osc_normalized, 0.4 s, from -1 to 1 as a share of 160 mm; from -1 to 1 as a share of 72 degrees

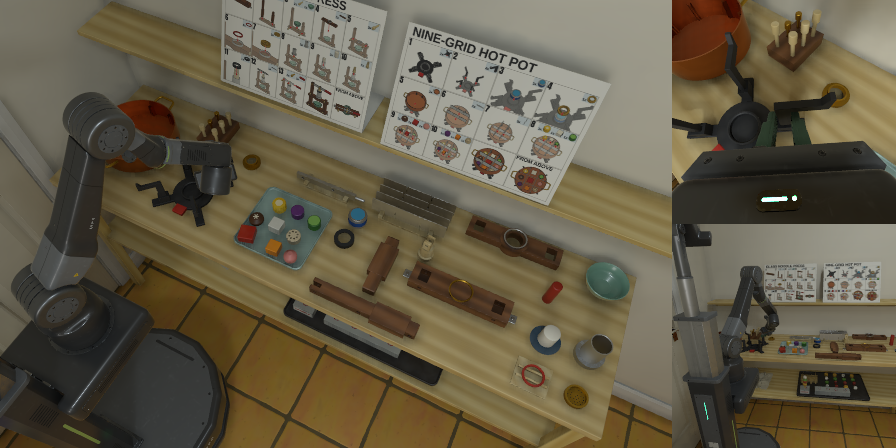R 606 -53 88, 50 50 -71, 71 -71 1, 19. Base. Camera -99 -805 1336, 48 24 -85, 45 -89 0

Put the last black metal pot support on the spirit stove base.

[0.001, 0.004, -0.124, 0.000, 0.000, 0.000, 1.00, 0.000, 0.000, 0.000]
